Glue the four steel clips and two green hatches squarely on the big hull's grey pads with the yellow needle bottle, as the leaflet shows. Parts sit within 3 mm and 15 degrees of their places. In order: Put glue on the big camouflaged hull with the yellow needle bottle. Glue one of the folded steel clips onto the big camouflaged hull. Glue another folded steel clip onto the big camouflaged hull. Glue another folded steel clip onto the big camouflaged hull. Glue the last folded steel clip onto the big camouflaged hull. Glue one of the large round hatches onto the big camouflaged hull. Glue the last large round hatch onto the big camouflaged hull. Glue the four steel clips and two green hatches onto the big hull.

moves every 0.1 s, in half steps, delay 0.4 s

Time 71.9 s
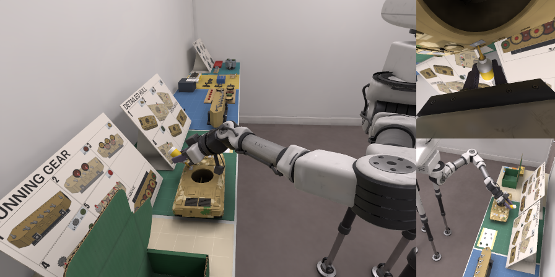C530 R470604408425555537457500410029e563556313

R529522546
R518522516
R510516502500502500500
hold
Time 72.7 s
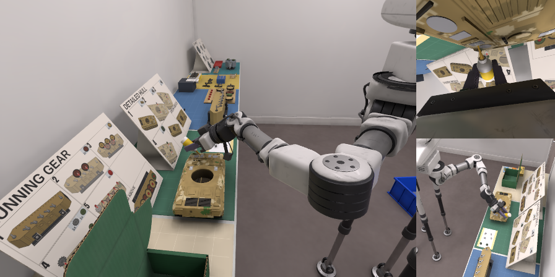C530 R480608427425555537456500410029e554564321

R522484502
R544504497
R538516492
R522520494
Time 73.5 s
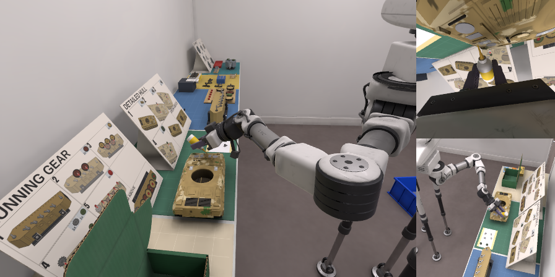C530 R486607427425555537456500410029e556564319

R494486502
R494476504
R512486498
R532504490498498500500
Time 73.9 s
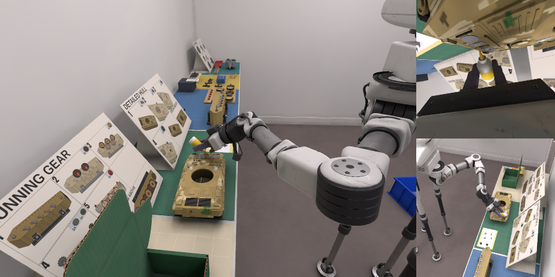C530 R487608427425555537456500410029e556564319

R528514490
R516518494500500500500
R506512498
hold
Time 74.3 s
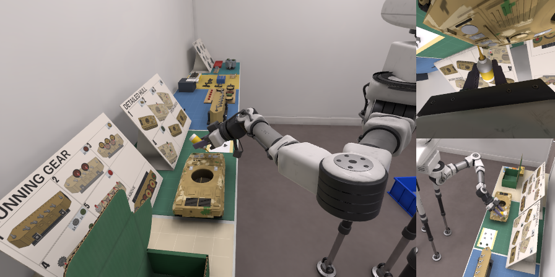C530 R490606426425555536456499410029e557562318

hold
hold
R492488504
R478476506
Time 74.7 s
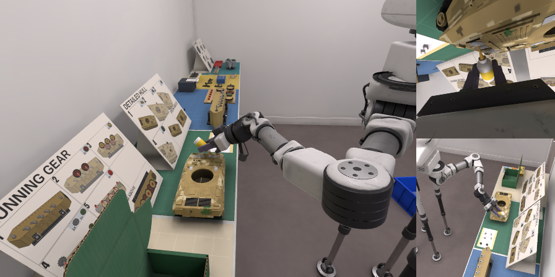C530 R492608425425555536456499410029e558564317

R452478507
R432490507
R428504505
R440512503
R468518500
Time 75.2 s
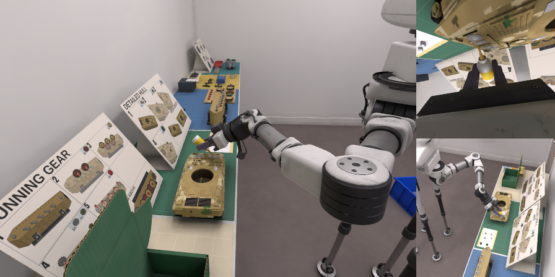C530 R488605426425555536456499410029e556561319

R494518498
R504512498
R502504498
hold
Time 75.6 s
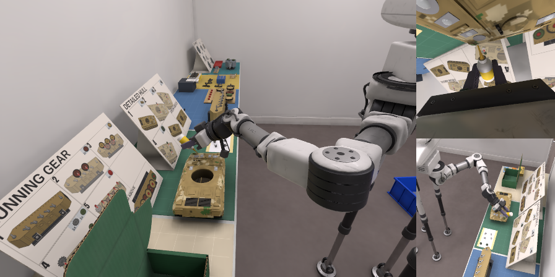C530 R475605427425555536456499410029e552560322

hold
R500480494506498498500
R500456484514494496500
R503436456536482484500
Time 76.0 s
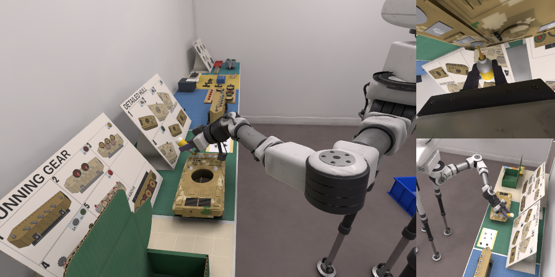C530 R475608427425555536456500410029e552562322

R505430430558470475500e567526437
R507432414568466469500e581544433
R509440408570464467500
R513452404570460465500
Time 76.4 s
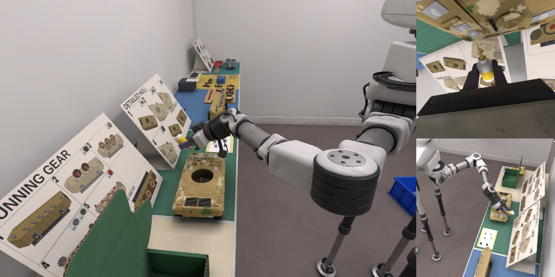C530 R475602424425554538460509409029e554561320

R515466402568456465500
R517480398566454467500
R521490394566452469500
R523498390566450471500
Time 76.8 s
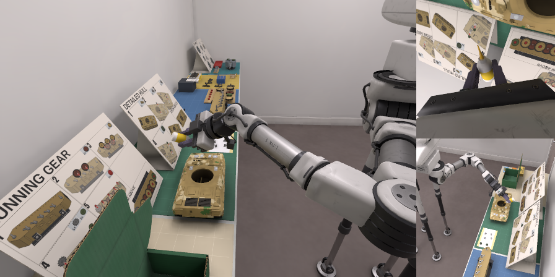C530 R477587403427551545499565424029e575571305

R523504392564450473500
R521514400566450473500
R519524408568452475500
R515536420570454477500
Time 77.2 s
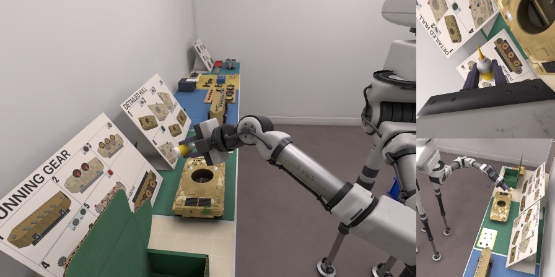C530 R481584382423547543534587465029e589582300

R509544430572456477500
R503556444572458477500
R501566456574460479500
R496576466576460481500
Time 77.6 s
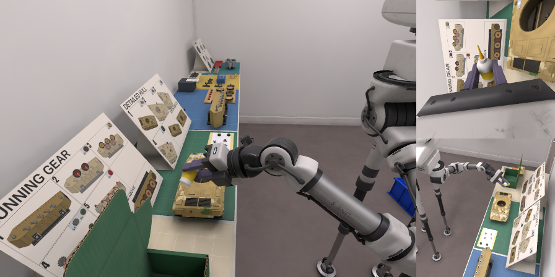C530 R486589359416542536553577535029e609604303

R494582472574464481500
R494582480558472485500
R496576488540482490500
R500554494520490494500
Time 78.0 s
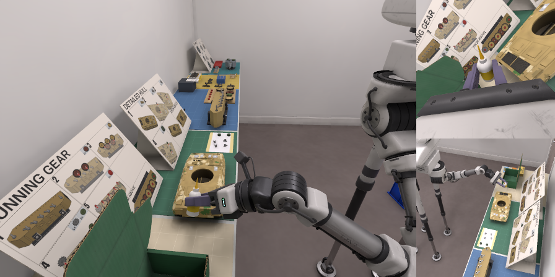C530 R486603349412536532544533583029e617624317

R500534498
R500516500
R500504500500500500523
hold
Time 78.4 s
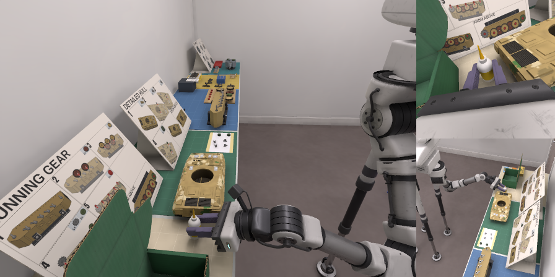C530 R485618346411534530531500595029e620637331

hold
hold
hold
hold
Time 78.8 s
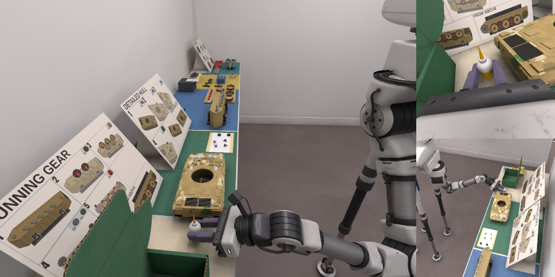C530 R485620346411534529531500595039e621638332

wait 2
R516488494
R534472488500502500500
R550452491500510498500
R558436503498518496500
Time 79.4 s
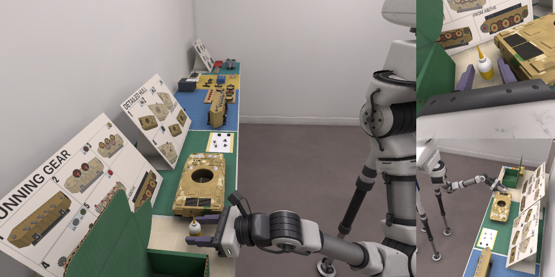C530 R485620346411534529531500595052e621637332

R544434533496532492500
R525442564494542488500
R515464596490542486500
R511484616488538486469
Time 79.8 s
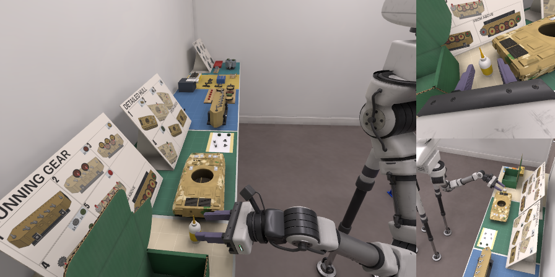C530 R495611344413535535537500593052e626633327

R508496626488534488500
R509502624490530488500
R509506624488528488500
R507508622486528490500
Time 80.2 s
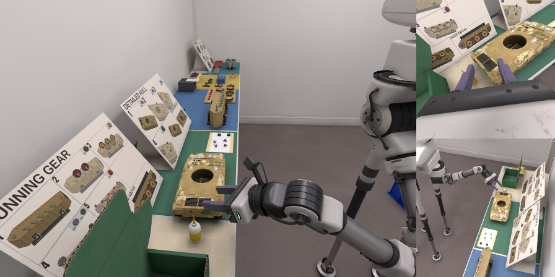C530 R500602364431547556563501577052e617621314

R507512622486526492500
R507514620488526492500
R507514620488526492500
R507514620486524492500
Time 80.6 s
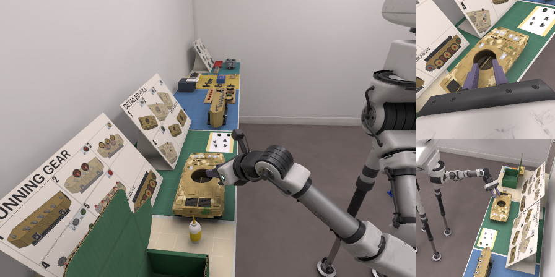C530 R502603391449558564579501561021e599612310

R507518618484524494500
R507522616484526494500
R505526616484526494500e399472571
R505528616484526494500
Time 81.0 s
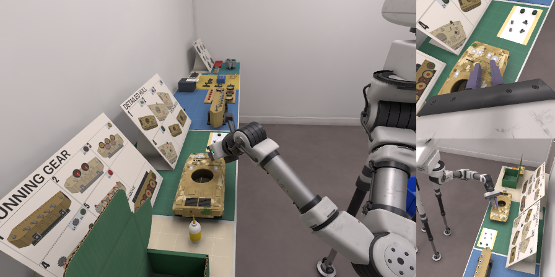C530 R503606417466567566589501545021e576604315

R505534610484524494500
R503538598484522496500
R501536574488518498500
R501528548492512498500
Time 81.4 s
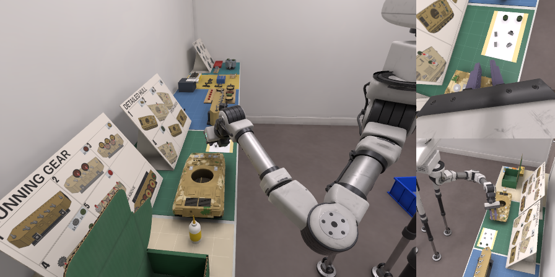C530 R504612443482577561596501526021e554597330

R500516522
R500504506500502500500
hold
hold
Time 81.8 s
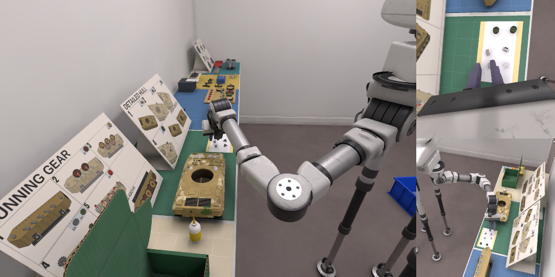C530 R505619460493583555599500513021e542593346

R504516496
R508528494500502500500
R506530494
R502524498
